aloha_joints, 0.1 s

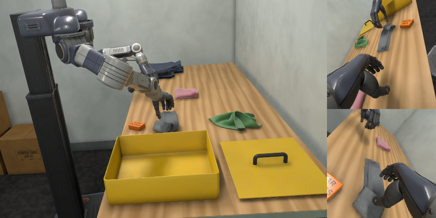R joints 56 79 -123 106 64 -15 4, 421 -86 83, 9 15 -98, 51 84 18, 60, tips 15 10 124, 21 84 125, 4 85 125, -12 85 122, -28 87 110. L joints 89 55 -91 96 92 -73 -65, 397 279 99, 2 -7 -100, -38 92 -7, 49, tips 15 -15 124, 21 -79 125, 4 -79 125, -12 -80 122, -28 -82 110. Torso joints 626. Base. Camera 260 -1410 639, 12 92 -38, 98 -16 -8
[1.547, 0.958, -1.593, 1.678, 1.601, -1.278, -1.139, 0.51, 0.015, -0.015, 0.124, 0.021, -0.079, 0.125, 0.004, -0.079, 0.125, -0.012, -0.080, 0.122, -0.028, -0.082, 0.110, 0.971, 1.373, -2.148, 1.857, 1.122, -0.269, 0.066, 0.62, 0.015, 0.010, 0.124, 0.021, 0.084, 0.125, 0.004, 0.085, 0.125, -0.012, 0.085, 0.122, -0.028, 0.087, 0.110, 0.626, 0.000, 0.000, 0.000]

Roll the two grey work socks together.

[1.546, 0.958, -1.592, 1.677, 1.601, -1.278, -1.139, 0.51, 0.015, -0.015, 0.124, 0.021, -0.079, 0.125, 0.004, -0.079, 0.125, -0.012, -0.080, 0.122, -0.028, -0.082, 0.110, 0.990, 1.370, -2.147, 1.867, 1.109, -0.276, 0.072, 0.62, 0.015, 0.010, 0.124, 0.021, 0.085, 0.125, 0.004, 0.085, 0.125, -0.012, 0.085, 0.122, -0.027, 0.086, 0.109, 0.626, 0.001, 0.000, 0.012]
